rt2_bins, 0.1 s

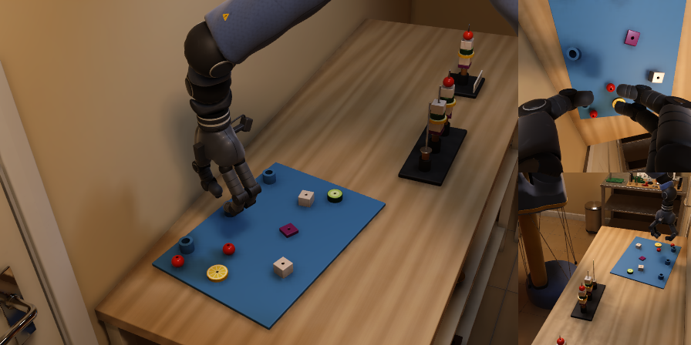R 583 -829 121, -1 0 -100, -59 81 0, 33, tips 0 -28 159, 15 27 160, -15 27 160. Base. Camera 546 177 897, -3 -81 -58, -99 9 -8

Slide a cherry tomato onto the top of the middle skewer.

0 145 136 124 129 128 125 199 128 128 128 128 128 128 128 128 128 128 128 128
